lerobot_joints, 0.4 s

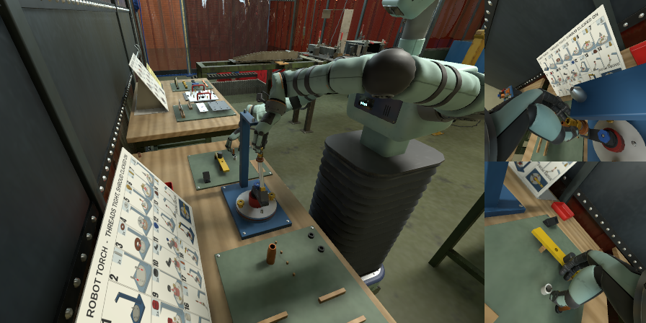R joints 15 50 -16 99 55 -68 43, 491 -361 57, 0 0 -100, 100 2 0, 29, tips 13 18 104, 20 60 105, 6 60 105. L joints 109 26 -94 86 111 -110 160, 520 6 273, 1 -2 -100, -75 -66 1, 18, tips 13 -24 104, 20 -54 105, 6 -55 105. Torso joints 286. Base. Camera 781 569 624, -28 -79 -55, -95 32 1
{"right_j1.pos": 15.0, "right_j2.pos": 49.5, "right_j3.pos": -16.5, "right_j4.pos": 98.7, "right_j5.pos": 54.6, "right_j6.pos": -68.4, "right_j7.pos": 43.2, "right_grip.pos": 36, "right_thumb_x.pos": 12.7, "right_thumb_y.pos": 18.4, "right_thumb_z.pos": 104.5, "right_index_x.pos": 19.5, "right_index_y.pos": 59.8, "right_index_z.pos": 105.0, "right_middle_x.pos": 5.7, "right_middle_y.pos": 60.4, "right_middle_z.pos": 105.1, "left_j1.pos": 108.8, "left_j2.pos": 25.9, "left_j3.pos": -94.4, "left_j4.pos": 86.3, "left_j5.pos": 111.4, "left_j6.pos": -110.3, "left_j7.pos": 159.9, "left_grip.pos": 22, "left_thumb_x.pos": 12.6, "left_thumb_y.pos": -23.8, "left_thumb_z.pos": 104.4, "left_index_x.pos": 19.9, "left_index_y.pos": -54.3, "left_index_z.pos": 105.4, "left_middle_x.pos": 5.6, "left_middle_y.pos": -54.5, "left_middle_z.pos": 105.1, "t1.pos": 285.8, "forward.pos": 0.0, "left.pos": 0.0, "turn_left.pos": 0.0}

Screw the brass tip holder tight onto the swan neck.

{"right_j1.pos": 15.0, "right_j2.pos": 49.5, "right_j3.pos": -16.5, "right_j4.pos": 98.7, "right_j5.pos": 54.7, "right_j6.pos": -68.3, "right_j7.pos": 43.1, "right_grip.pos": 36, "right_thumb_x.pos": 12.8, "right_thumb_y.pos": 18.5, "right_thumb_z.pos": 104.5, "right_index_x.pos": 19.6, "right_index_y.pos": 59.8, "right_index_z.pos": 105.0, "right_middle_x.pos": 5.8, "right_middle_y.pos": 60.3, "right_middle_z.pos": 105.1, "left_j1.pos": 108.9, "left_j2.pos": 25.8, "left_j3.pos": -94.4, "left_j4.pos": 86.3, "left_j5.pos": 111.5, "left_j6.pos": -110.5, "left_j7.pos": 159.6, "left_grip.pos": 21, "left_thumb_x.pos": 12.6, "left_thumb_y.pos": -25.3, "left_thumb_z.pos": 104.4, "left_index_x.pos": 19.9, "left_index_y.pos": -52.7, "left_index_z.pos": 105.4, "left_middle_x.pos": 5.6, "left_middle_y.pos": -53.1, "left_middle_z.pos": 105.1, "t1.pos": 285.8, "forward.pos": 0.0, "left.pos": 0.0, "turn_left.pos": 0.0}
